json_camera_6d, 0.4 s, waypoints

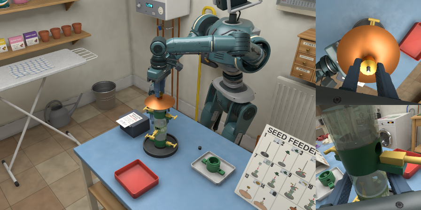R 10 69 1254, 11 67 -73, -99 8 -8, 57. L 7 -53 1178, 2 84 54, -54 47 -70, 27. Base. Camera 1788, -2 -84 -54
{"right": {"position": [0.010, 0.069, 1.254], "rotation": [-0.002, -0.734, -0.679, -0.994, 0.077, -0.080], "gripper": 0.057}, "left": {"position": [0.007, -0.053, 1.178], "rotation": [0.844, 0.279, -0.459, -0.537, 0.468, -0.702], "gripper": 0.027}, "base": [0.000, 0.000, 0.000]}

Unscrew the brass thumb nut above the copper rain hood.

{"right": {"position": [0.010, 0.069, 1.254], "rotation": [-0.002, -0.735, -0.678, -0.994, 0.076, -0.080], "gripper": 0.049}, "left": {"position": [0.009, -0.053, 1.177], "rotation": [0.539, 0.446, -0.715, -0.842, 0.303, -0.446], "gripper": 0.038}, "base": [0.000, 0.000, 0.000]}
